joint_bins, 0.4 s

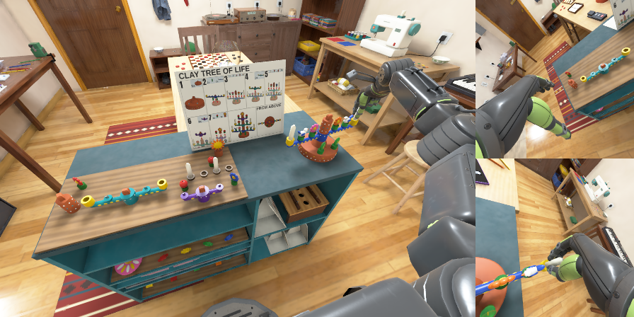R joints 85 59 -76 37 67 -59 19, 573 -669 137, -1 -3 -100, 79 -62 1, 7, tips 15 35 125, 24 56 125, 7 58 126, -10 43 56, -22 42 51. L joints 114 93 -83 122 87 -84 29, 377 398 265, 1 0 -100, -100 0 -1, 96, tips 15 12 123, 21 -106 124, 4 -106 125, -13 -107 122, -28 -104 102. Torso joints 345. Base. Camera 99 -25 536, 67 -21 -71, -30 -95 0

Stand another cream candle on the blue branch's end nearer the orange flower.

128 128 128 128 128 128 128 15 127 117 131 129 133 129 128 135 131 128 128 128 128 128 128 128 128 128 128 128 128 128 255 128 128 128 128 128 128 128 128 128 128 128 128 128 128 128 128 128 128 128
